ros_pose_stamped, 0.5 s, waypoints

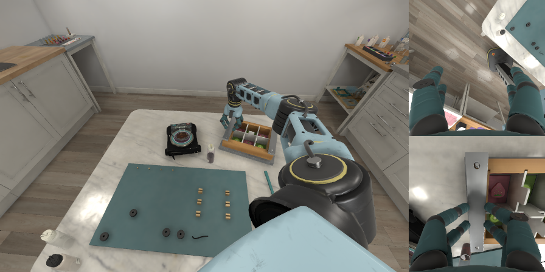R 478 -585 87, 1 -1 -100, -90 -43 0, 24, tips 18 -20 130, 19 20 131, -19 20 131, -19 -20 130. L 359 370 475, 0 0 -100, -19 -98 0, 112, tips 19 66 131, 19 -66 131, -19 -66 131, -19 66 131. Base. Head -43 46. Camera 112 -56 652, 51 -48 -71, -68 -73 0
right_pose: {position: {x: 0.4779, y: -0.5849, z: 0.0873}, orientation: {x: 0.845, y: -0.535, z: 0.005, w: 0.002}}
right_gripper: {position: 0.0237}
right_thumb: {thumb_x: 0.0183, thumb_y: -0.0198, thumb_z: 0.1302}
right_index: {index_x: 0.0186, index_y: 0.0202, index_z: 0.1307}
right_middle: {middle_x: -0.0186, middle_y: 0.0198, middle_z: 0.1306}
right_ring: {ring_x: -0.0186, ring_y: -0.0201, ring_z: 0.1303}
left_pose: {position: {x: 0.3589, y: 0.3698, z: 0.4752}, orientation: {x: -0.995, y: 0.095, z: -0.001, w: 0.001}}
left_gripper: {position: 0.1117}
left_thumb: {thumb_x: 0.0186, thumb_y: 0.0661, thumb_z: 0.1310}
left_index: {index_x: 0.0186, index_y: -0.0661, index_z: 0.1310}
left_middle: {middle_x: -0.0186, middle_y: -0.0661, middle_z: 0.1311}
left_ring: {ring_x: -0.0186, ring_y: 0.0661, ring_z: 0.1310}
base: {forward: 0.0000, left: 0.0000, turn_left: 0.000}
head: {pan: -0.750, tilt: 0.795}

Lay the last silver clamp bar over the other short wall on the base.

right_pose: {position: {x: 0.4770, y: -0.5850, z: 0.0803}, orientation: {x: 0.844, y: -0.536, z: 0.006, w: 0.002}}
right_gripper: {position: 0.0087}
right_thumb: {thumb_x: 0.0183, thumb_y: -0.0026, thumb_z: 0.1240}
right_index: {index_x: 0.0186, index_y: -0.0082, index_z: 0.1180}
right_middle: {middle_x: -0.0186, middle_y: -0.0085, middle_z: 0.1180}
right_ring: {ring_x: -0.0186, ring_y: 0.0066, ring_z: 0.1180}
left_pose: {position: {x: 0.3589, y: 0.3700, z: 0.4751}, orientation: {x: -0.995, y: 0.095, z: -0.001, w: 0.001}}
base: {forward: 0.0000, left: 0.0001, turn_left: 0.000}
